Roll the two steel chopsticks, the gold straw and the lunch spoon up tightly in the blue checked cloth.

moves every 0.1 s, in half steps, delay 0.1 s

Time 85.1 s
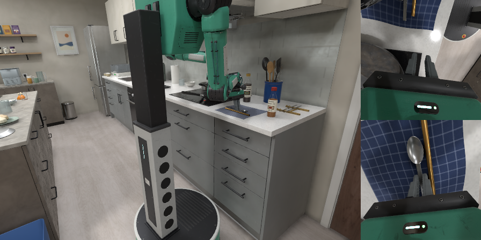C520 R595604566510598482415500448009e548552492 L560574592499600502415500447020e486504645

hold
hold
hold
R499498497500500500510
R499498497500500500507
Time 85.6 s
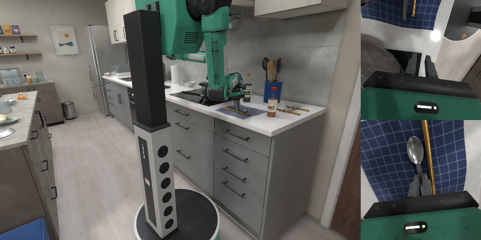C520 R596604566510598482415500448009e548552492 L560574592499600502415500447020e486504645

hold
hold
R498492499
R498480499
R508466498500494500534
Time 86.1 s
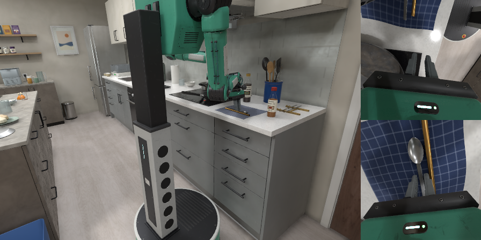C520 R595603566510598482415499448016e548552492 L560574592499600502415500447020e486504645

R526458500500486500500
R551466502502472501500
R576480504501458503500
R593490503501450503500
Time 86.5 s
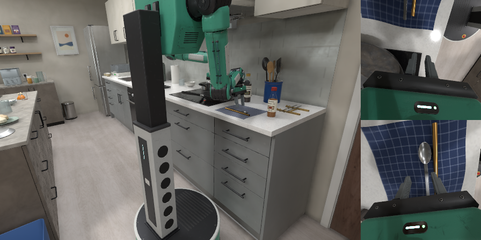C520 R603596567512598485424499435050e558551492 L560574592499600502415500447020e486504645

R600494503501446503500
R602494502499444502500e591472492
R599494498499444502500e589470491
R600496496502446501500e580468490
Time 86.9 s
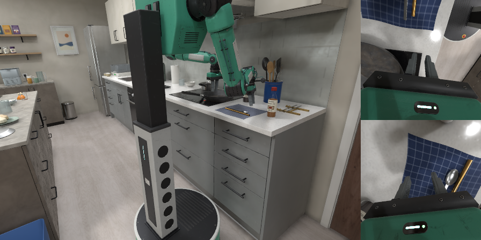C520 R625595568516598490457498410050e576545490 L560574592499600502415500447020e486504645

R603498493502446501500
R602496490500444500500
R599496488501446498500
R597494482501446498500
